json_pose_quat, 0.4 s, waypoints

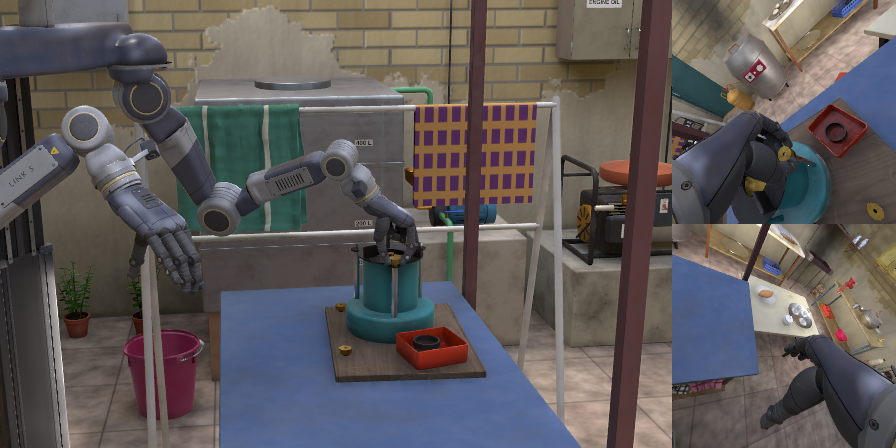R 463 -204 331, 0 0 -100, 100 0 0, 96, tips 15 -12 123, 21 106 124, 4 106 125, -13 107 122, -28 104 102. L 547 424 199, 0 0 -100, -83 -56 0, 15, tips 19 -31 124, 23 -61 125, 5 -62 125, -10 -41 58, -21 -40 53. Base. Camera 1268 -1162 735, -46 85 -26, 88 48 -1
{"right": {"position": [0.463, -0.204, 0.331], "rotation": [0.001, -0.707, -0.707, 0.001], "gripper": 0.096, "thumb": [0.015, -0.012, 0.123], "index": [0.021, 0.106, 0.124], "middle": [0.004, 0.106, 0.125], "ring": [-0.013, 0.107, 0.122], "little": [-0.028, 0.104, 0.102]}, "left": {"position": [0.547, 0.424, 0.199], "rotation": [0.000, -0.883, 0.470, 0.001], "gripper": 0.015, "thumb": [0.019, -0.031, 0.124], "index": [0.023, -0.061, 0.125], "middle": [0.005, -0.062, 0.125], "ring": [-0.010, -0.041, 0.058], "little": [-0.021, -0.040, 0.053]}, "base": [0.000, 0.000, 0.000]}

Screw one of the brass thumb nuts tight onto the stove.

{"right": {"rotation": [0.001, -0.707, -0.707, 0.000]}, "left": {"position": [0.547, 0.424, 0.200], "rotation": [0.001, -0.784, 0.621, 0.000], "gripper": 0.000, "thumb": [0.013, -0.048, 0.118], "index": [0.022, -0.051, 0.122], "middle": [0.005, -0.055, 0.122], "ring": [-0.010, -0.042, 0.056], "little": [-0.022, -0.041, 0.051]}}
